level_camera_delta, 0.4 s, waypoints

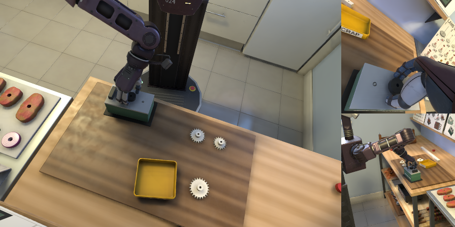R -74 568 364, 1 100 1, -63 1 -78, 38, tips 13 14 104, 20 65 105, 6 65 105, -9 34 55, -18 33 49. Base. Camera 665, 8 88 47, 100 -9 0

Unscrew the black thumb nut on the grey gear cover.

R498498500500602502496t500503500i499497500m500496500r500500500l500500500 B500500500
